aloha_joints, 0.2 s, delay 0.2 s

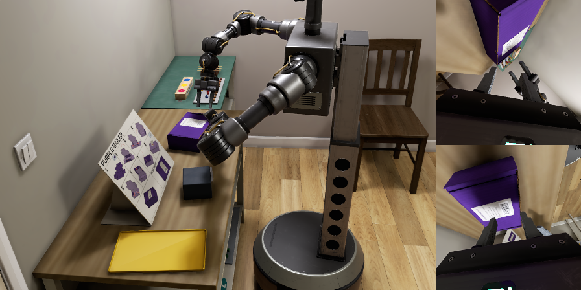R joints 93 28 -107 98 -48 9 74, 542 -85 150, 2 47 -88, -100 4 -1, 50. L joints 56 46 -97 125 6 -27 -3, 471 52 147, 50 -78 -37, 57 -2 82, 50. Torso joints 749. Base. Camera -65 1679 1015, 26 -82 -50, -96 -27 -5
[0.984, 0.803, -1.689, 2.178, 0.101, -0.475, -0.055, 0.46, 1.627, 0.495, -1.861, 1.715, -0.836, 0.153, 1.288, 0.46, 0.749, 0.000, 0.000, 0.000]

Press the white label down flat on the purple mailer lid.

[0.983, 0.803, -1.689, 2.175, 0.102, -0.471, -0.055, 0.46, 1.730, 0.708, -1.874, 1.915, -0.880, 0.204, 1.282, 0.46, 0.749, 0.000, 0.000, 0.000]
